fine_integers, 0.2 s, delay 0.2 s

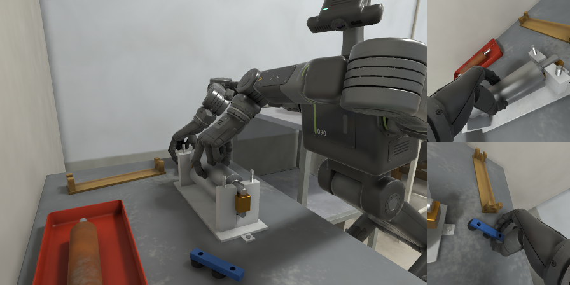R 469 -276 28, 1 0 -100, 88 -48 1, 30, tips 15 24 124, 24 69 125, 6 69 125, -10 40 66, -21 39 60. L 483 -3 90, 0 -1 -100, -100 -3 0, 36, tips 15 -21 124, 23 -72 125, 6 -72 125, -10 -43 56, -22 -41 51. Base. Camera 738 584 340, -39 -88 -27, -92 40 0
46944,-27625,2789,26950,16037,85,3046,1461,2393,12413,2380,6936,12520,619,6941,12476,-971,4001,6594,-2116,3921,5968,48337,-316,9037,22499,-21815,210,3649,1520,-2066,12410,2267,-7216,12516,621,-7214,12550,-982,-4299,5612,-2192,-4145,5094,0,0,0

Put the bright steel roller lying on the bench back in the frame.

46903,-27627,2812,26950,16036,89,1810,1470,3071,12418,2382,6152,12525,617,6308,12480,-972,4000,6599,-2095,3925,5980,48360,-278,8841,22541,-21771,223,3915,1509,-1952,12411,2276,-7320,12511,633,-7319,12548,-1003,-4240,5594,-2129,-4149,5166,-7,-5,0
